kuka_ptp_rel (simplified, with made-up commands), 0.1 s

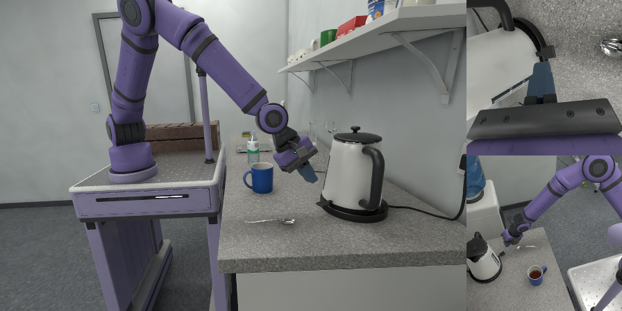R joints -40 41 28 103 143 -10 78, 552 562 125, 10 53 -84, 27 -83 -49, 0. Camera 1104 372 353, -96 -2 -27, -1 100 -6

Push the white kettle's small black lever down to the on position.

PTP_REL {A1 -0.84, A2 1.24, A3 -0.59, A4 -1.36, A5 -0.26, A6 -0.01, A7 0.21}
GRIP(0.3)
